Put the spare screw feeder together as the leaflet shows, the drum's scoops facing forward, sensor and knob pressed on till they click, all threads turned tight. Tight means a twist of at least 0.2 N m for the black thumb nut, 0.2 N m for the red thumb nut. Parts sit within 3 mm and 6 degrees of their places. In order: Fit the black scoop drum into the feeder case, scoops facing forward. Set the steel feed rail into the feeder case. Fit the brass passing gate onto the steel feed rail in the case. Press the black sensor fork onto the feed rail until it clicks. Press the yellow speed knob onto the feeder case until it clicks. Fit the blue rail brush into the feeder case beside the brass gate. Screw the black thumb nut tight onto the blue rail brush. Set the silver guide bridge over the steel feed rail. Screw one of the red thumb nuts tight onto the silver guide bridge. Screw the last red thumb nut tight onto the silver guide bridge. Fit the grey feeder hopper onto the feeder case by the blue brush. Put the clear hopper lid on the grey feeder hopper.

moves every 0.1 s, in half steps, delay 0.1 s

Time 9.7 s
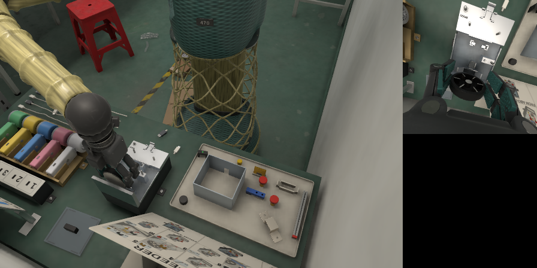C553 R442666348500600500591500458071e361587443

R508506505
R505510504
R501514502
R500516500
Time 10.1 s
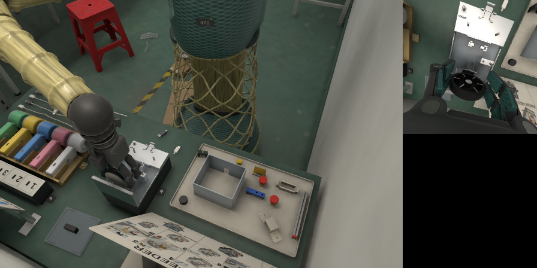C553 R443668348500600500591500458071e362588442

R499518498
R500518500
R501520502
R502520503
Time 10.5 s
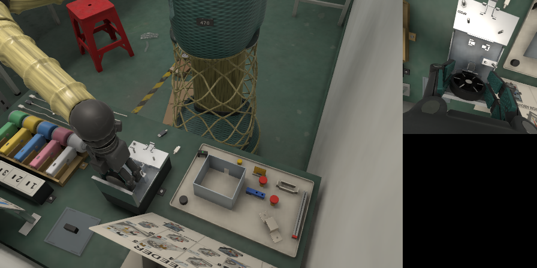C553 R442672348500600500591500458071e362590441

R502518503
R502514503
R502512503
hold
